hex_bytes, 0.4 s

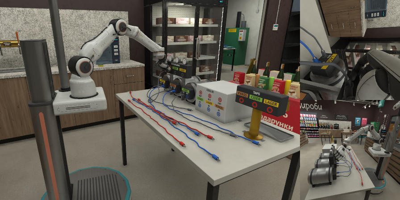R 166 333 1841, 66 67 34, -45 0 89, 8, tips 26 47 154, 26 88 156, 9 64 88, -14 61 79, -32 59 72. Base. Camera 1362, 0 32 95, 100 1 0

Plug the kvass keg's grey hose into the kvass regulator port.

95284A72C80B75981EFC77EE8028027F37CE80C7F37DC8E18037C68C68127CB8AD800800800
